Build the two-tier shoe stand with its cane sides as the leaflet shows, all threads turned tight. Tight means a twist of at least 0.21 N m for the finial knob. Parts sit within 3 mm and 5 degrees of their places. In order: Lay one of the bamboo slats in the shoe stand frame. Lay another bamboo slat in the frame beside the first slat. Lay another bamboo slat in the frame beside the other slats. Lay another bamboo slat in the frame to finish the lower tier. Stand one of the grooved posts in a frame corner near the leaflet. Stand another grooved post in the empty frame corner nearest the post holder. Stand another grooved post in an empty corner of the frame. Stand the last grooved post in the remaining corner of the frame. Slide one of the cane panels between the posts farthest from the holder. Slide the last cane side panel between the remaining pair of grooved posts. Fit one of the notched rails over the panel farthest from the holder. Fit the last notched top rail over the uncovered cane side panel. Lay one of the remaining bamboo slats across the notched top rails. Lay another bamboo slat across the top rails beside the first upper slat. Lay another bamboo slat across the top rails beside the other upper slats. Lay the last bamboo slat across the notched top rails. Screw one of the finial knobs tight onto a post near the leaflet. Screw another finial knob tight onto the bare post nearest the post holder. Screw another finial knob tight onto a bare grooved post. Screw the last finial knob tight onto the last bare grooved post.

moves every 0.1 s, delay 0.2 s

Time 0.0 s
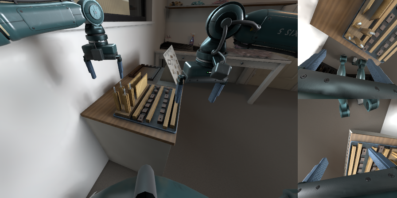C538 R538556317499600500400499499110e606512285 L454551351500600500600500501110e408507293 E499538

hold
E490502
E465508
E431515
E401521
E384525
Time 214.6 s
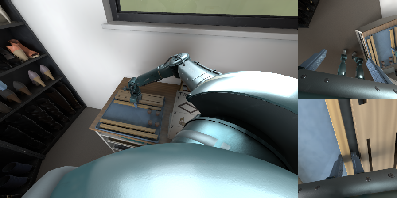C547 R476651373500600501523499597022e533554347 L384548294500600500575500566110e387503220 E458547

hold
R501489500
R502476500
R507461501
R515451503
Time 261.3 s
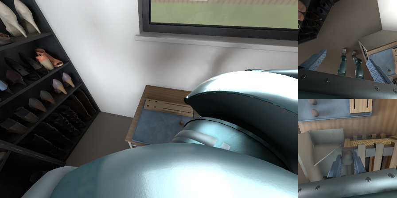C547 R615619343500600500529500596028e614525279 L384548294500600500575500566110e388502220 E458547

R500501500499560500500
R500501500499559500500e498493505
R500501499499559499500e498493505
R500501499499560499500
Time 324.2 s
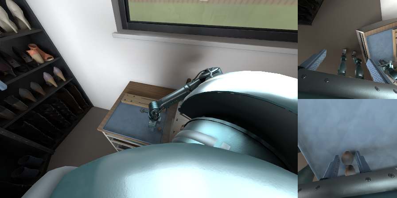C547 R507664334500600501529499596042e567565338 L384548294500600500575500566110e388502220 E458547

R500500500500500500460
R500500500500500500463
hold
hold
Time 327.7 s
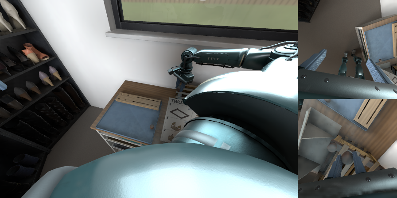C547 R548607370500600501455499589028e603535317 L384548294500600499575500566110e391502219 E458547

B447466499
B448467499
B452470500
B459474500
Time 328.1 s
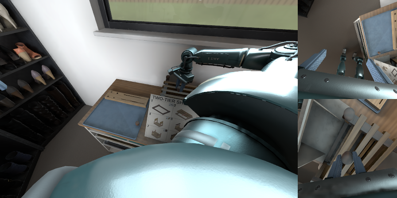C547 R548607370500600501455499589028e603535317 L384548294500600500575500566110e391502219 E458547

B467479500
B476484499
B486491500
hold
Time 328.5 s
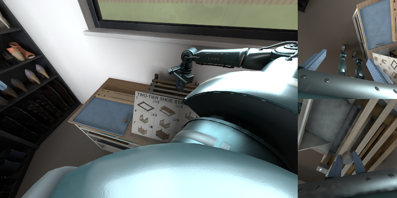C547 R548607370499600501455499589028e600535317 L384547294500600500575501566110e388502219 E458547

hold
hold
hold
hold
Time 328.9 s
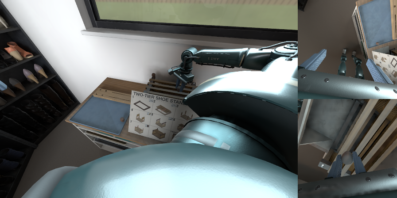C547 R548607370500600501455499589028e600535318 L384548294500600500575500566110e388502220 E458547

hold
hold
hold
hold
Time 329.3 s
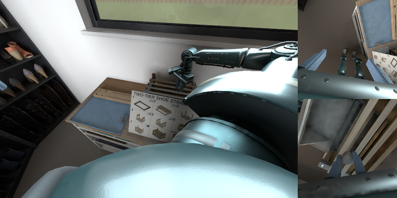C547 R548607370500600501455499589028e600535318 L384548294500600500575500566110e388502220 E458547

R507500506500496500500
R516501514500492500500
R527502523500487500500
R535502531500482500500
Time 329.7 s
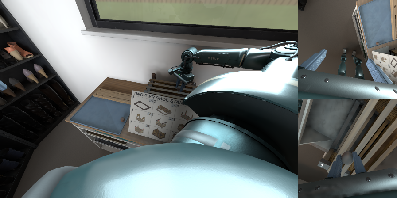C547 R551607373500600500449499586028e600535318 L384548294500600500575500566110e388502220 E458547

R540502535500479500500
R542503537501478499500
R544503538501477499500
R543502537501477499500
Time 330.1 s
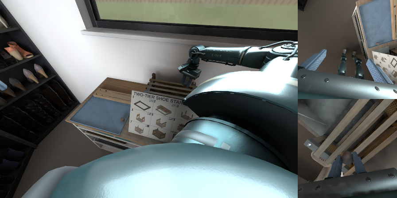C547 R566608385499600500429500571028e598536320 L384548294500600500575500566110e388502220 E458547

R540502535500479499500
R536502531500481499500
R526502523501486499500
R516501514501491499500
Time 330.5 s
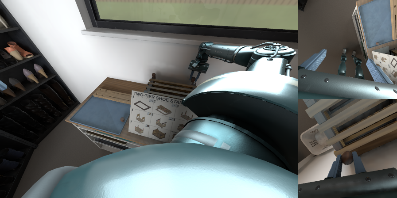C547 R584609400499600500411500545028e590541328 L384548294500600500575500566110e387502220 E458547

R507500507
hold
hold
hold
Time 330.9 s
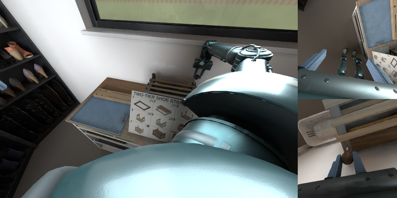C547 R590609406500600500406500534028e586543331 L384548294500600500575500566110e388502220 E458547

R500506499500496500500
R500512498500492500500
R499514498500491500500
R499512498500492500500
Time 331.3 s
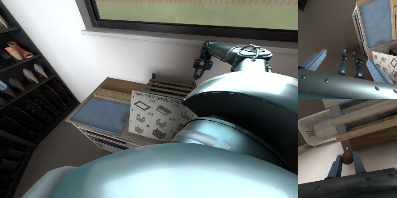C547 R590611405500600500405500530028e586543331 L384548294500600500575500566110e388502220 E458547

R499511499
R500510499
R500509500
R500507500
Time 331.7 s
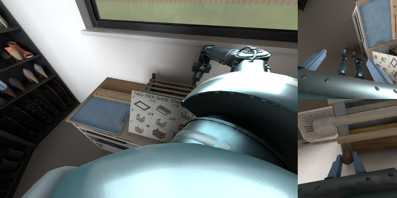C547 R590616405500600500402500522028e586544332 L384548294500600500575500566110e388502220 E458547

R500504500
hold
hold
R500502500500524500500
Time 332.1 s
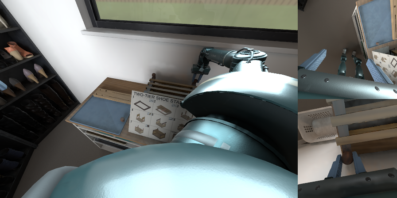C547 R590618405500600500402500522028e586545332 L384548294500600500575500566110e388502220 E458547

R500502500500549500500
R500502500500559500500
R500502501500560500500
R500502501500560500500
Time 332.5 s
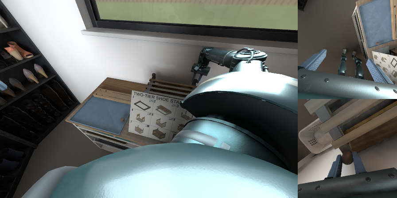C547 R590618405500600500438500579028e586545332 L384548294500600500575500566110e388502220 E458547

R500502500500560500500
R500502500500560500500
R500501500500560500500
R500501500500561500500e499497503
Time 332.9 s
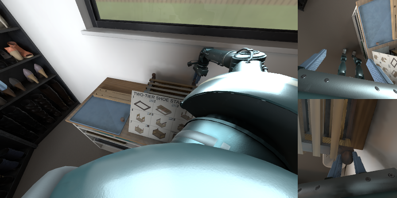C547 R590618405500600500522500598028e585545332 L384548294500600500575500566110e388502220 E458547

R500501500500561500500
R500501501500560500500
R500501500500559500500
R501501500500559500500
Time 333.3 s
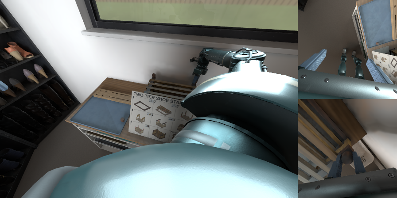C547 R590619405500600500585500553028e585545333 L384548294500600500575500566110e387503220 E458547

R501501500500560500500
R500501500500560500500
R500501500500559500500
R500501500500559500500
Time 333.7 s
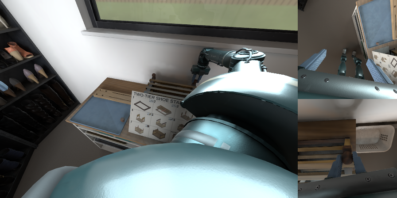C547 R590619405500600500594500467028e585545332 L384548294500600500575500566110e387503220 E458547

R500501500500560500500
R500501500500560500500
R500501500500559500500
R500501500500559500500
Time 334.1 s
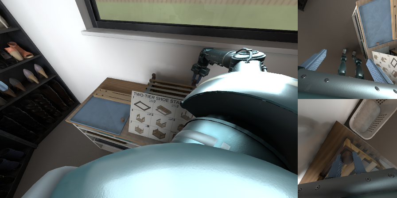C547 R590619405500600500523500403028e585545332 L384548294500600500575500566110e387503220 E458547

R500501500500559500500
R500501500500559500500
R500501500500559500500
R500501500500560500500
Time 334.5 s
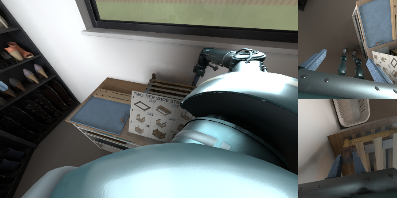C547 R590619405500600500448500414028e585545332 L384548294500600500575500566110e387503220 E458547

R500501500500556500510
R500501500500535500509
hold
hold
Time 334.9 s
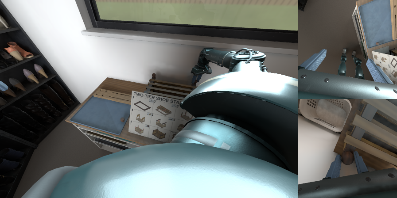C547 R590619405501600500404501472037e585545332 L384548294500600500575500566110e387503219 E458547

R500499500
R500499500500500500500
hold
hold
R500500500500475500500
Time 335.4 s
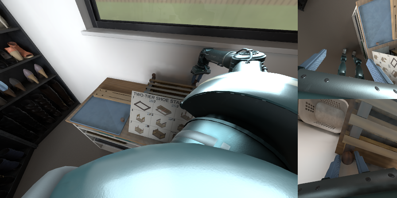C547 R590619405500600500404500473037e585545332 L384548294500600500575500566110e387503220 E458547

R501500501500450500500
R501501501500441500500
R500501500500441500500
R499500500500441500500
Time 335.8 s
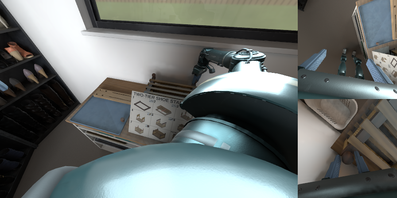C547 R590619405500600500443500418037e585546332 L384548294500600500575500566110e387503220 E458547

R500499500500440500500
R500500500500440500500
R500500500500441500500
R500500501500441500500
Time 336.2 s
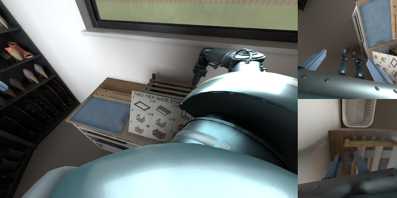C547 R590619405500600500517500402037e585546332 L384548294500600500575500566110e387503220 E458547

R500500500500441500500
R500500500500441500500
R500500500500440500500
R500500500500440500500
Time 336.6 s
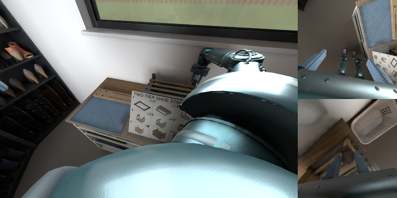C547 R590619405500600500587500451037e585546332 L384548294500600500575500566110e387503220 E458547

R500500500500440500500
R500500500500441500500
R500500500500441500500
R500500500500441500500
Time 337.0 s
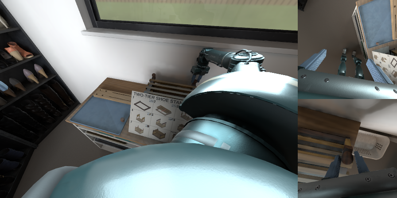C547 R590619405501600500593500538037e585546332 L384548294500600500575500566110e387503220 E458547

R500500500500440500500
R500500500500440501500
R500500499500441501500
R500500499500441500500
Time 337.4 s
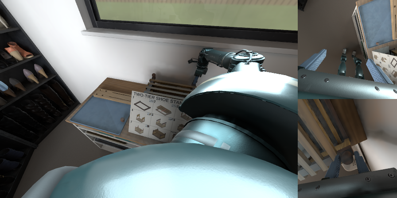C547 R590619405500600500529500596037e585547332 L384548294500600500575500566110e387503220 E458547

R500500500500444500463
R500500500500465500500
hold
hold
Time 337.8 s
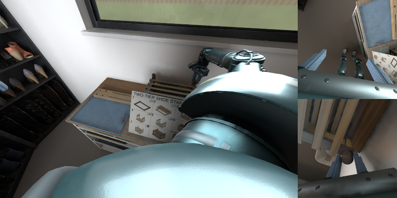C547 R590619405500600500457500590029e585547332 L384548294500600500575500566110e387503220 E458547

R500500500500504500500
R500501500500525500500
R500501500500547500500e500497500
R500501500500557500500
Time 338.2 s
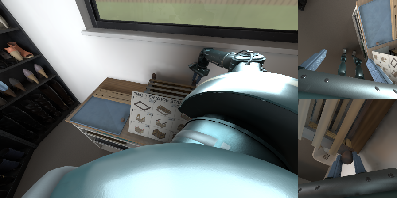C547 R590619405500600500480500598028e585547332 L384548294500600500575500566110e387503220 E458547

R500501501500559500500
R500501501500560500500
R500501501500560500500
R500501501500559500500
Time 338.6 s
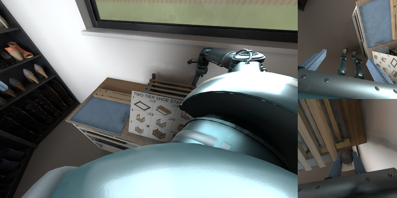C547 R590619405500600500554500584028e585546332 L384548294500600500575500566110e387503220 E458547

R500501500500559500500
R500501500500560500500
R500501500500559500500
R500501501500559500500
